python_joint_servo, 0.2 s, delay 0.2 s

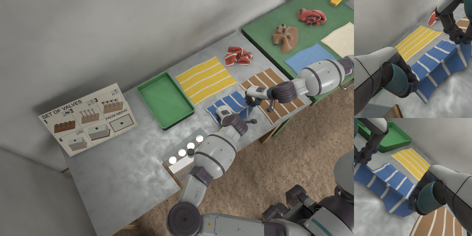R joints 140 49 -102 125 61 -70 74, 691 -91 105, 0 0 -100, 99 17 0, 0, tips 19 46 154, 26 66 155, 5 62 155. L joints 140 50 -104 124 63 -64 66, 699 99 103, 1 -1 -100, -96 28 -1, 0, tips 19 -48 153, 30 -58 153, 6 -59 153. Torso joints 290. Base. Camera 386 539 1268, 37 -20 -91, -58 -81 -6
right.servo_j([2.442, 0.848, -1.787, 2.180, 1.066, -1.217, 1.289])
right.gripper.move(0.000)
right.move_thumb(0.019, 0.046, 0.154)
right.move_index(0.026, 0.066, 0.155)
right.move_middle(0.005, 0.062, 0.155)
left.servo_j([2.450, 0.881, -1.808, 2.156, 1.099, -1.110, 1.144])
left.gripper.move(0.000)
left.move_thumb(0.019, -0.048, 0.153)
left.move_index(0.030, -0.058, 0.153)
left.move_middle(0.006, -0.059, 0.153)
torso.move(0.290)
base.move(0.000, 0.000, 0.000)

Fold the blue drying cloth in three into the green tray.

right.servo_j([2.513, 0.846, -1.740, 2.114, 1.166, -1.215, 1.184])
right.move_thumb(0.025, 0.078, 0.140)
right.move_index(0.029, 0.045, 0.145)
right.move_middle(0.007, 0.051, 0.149)
left.servo_j([2.530, 0.863, -1.768, 2.108, 1.186, -1.141, 1.106])
left.move_thumb(0.025, -0.076, 0.141)
left.move_index(0.028, -0.040, 0.145)
left.move_middle(0.007, -0.053, 0.149)
